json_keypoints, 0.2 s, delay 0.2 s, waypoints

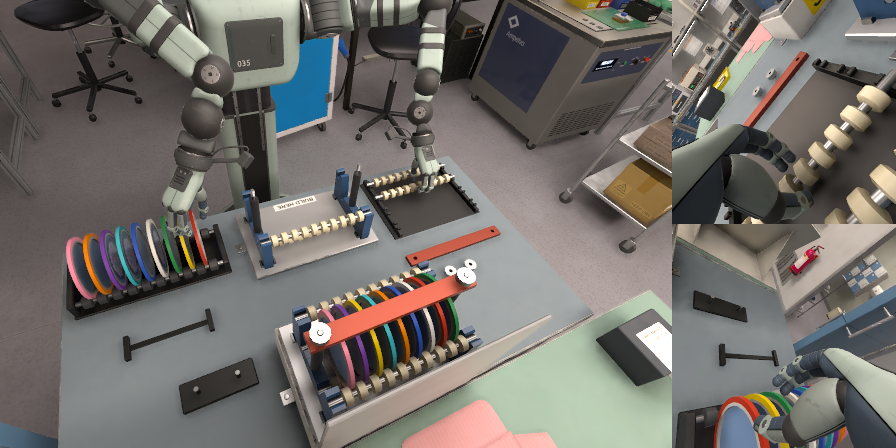R 549 -256 176, 0 1 -100, 64 -77 -1, 32, tips 13 16 105, 20 61 105, 6 62 106, -8 34 55. L 495 347 32, 0 -1 -100, -100 0 0, 31, tips 13 -17 104, 20 -61 105, 5 -61 105, -8 -34 55. Base. Camera 1041 -228 734, -55 32 -77, 41 91 9
{"right": {"points": [549.5, -256.6, 295.9, 532.3, -235.8, 176.1, 565.9, -276.0, 175.7], "thumb": [12.7, 16.4, 104.9], "index": [20.1, 61.2, 105.2], "middle": [5.6, 61.8, 105.5], "ring": [-8.3, 34.1, 55.4]}, "left": {"points": [495.6, 348.0, 151.5, 469.5, 347.1, 31.7, 520.5, 347.2, 31.4], "thumb": [12.8, -17.2, 104.3], "index": [20.0, -60.6, 105.0], "middle": [5.3, -61.1, 105.4], "ring": [-8.2, -33.8, 55.2]}, "base": [0.0, 0.0, 0.000]}

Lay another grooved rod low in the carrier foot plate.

{"right": {"points": [549.7, -256.4, 295.5, 532.4, -235.5, 175.7, 566.2, -275.9, 175.3], "thumb": [13.1, 16.7, 104.9], "middle": [5.6, 61.9, 105.5], "ring": [-8.3, 34.2, 55.2]}, "left": {"points": [494.9, 347.1, 144.0, 468.8, 346.7, 24.1, 520.6, 346.4, 24.0], "thumb": [12.7, -17.0, 104.3], "index": [20.0, -60.7, 105.0], "middle": [5.2, -61.8, 105.4], "ring": [-8.2, -33.8, 55.3]}, "base": [0.2, 0.0, 0.000]}
